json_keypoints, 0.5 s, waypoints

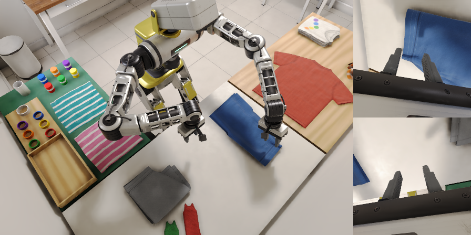R 389 -207 132, 1 0 -100, -3 -100 0, 44. L 644 51 93, 30 0 -95, -95 3 -30, 44. Base. Camera 701 -541 1061, -39 33 -86, 68 73 -3
{"right": {"points": [388.5, -206.5, 252.3, 390.2, -174.8, 132.3, 388.2, -238.6, 132.4]}, "left": {"points": [607.4, 51.2, 206.9, 613.5, 51.5, 82.9, 674.0, 49.8, 102.1]}, "base": [0.0, 0.0, 0.000]}

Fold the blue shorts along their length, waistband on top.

{"right": {"points": [399.4, -183.1, 252.2, 399.2, -151.5, 132.1, 400.7, -215.3, 132.3]}, "left": {"points": [604.0, 86.3, 207.0, 610.2, 86.9, 83.0, 670.7, 88.7, 102.3]}, "base": [0.0, 0.0, -0.066]}
